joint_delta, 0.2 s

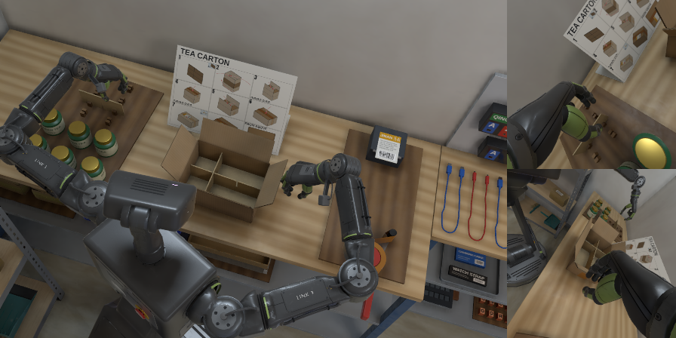R joints 99 36 -91 82 130 -78 -64, 473 -92 245, -1 0 -100, -32 95 0, 18, tips 15 30 125, 21 63 125, 4 63 125, -12 64 121, -28 66 109. L joints 102 102 -94 90 97 -63 -17, 373 596 191, -3 1 -100, -100 5 3, 44, tips 15 -17 124, 24 -76 125, 6 -77 125, -10 -40 66, -22 -39 60. Torso joints 427. Base. Camera -219 -421 1582, 43 30 -85, 66 -75 7

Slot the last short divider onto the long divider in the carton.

Rt500500500i500500500m500500500r500500500l500501500 L477492500454445543606499t500500500i500500500m500500500r500500500l500500500 B500500500
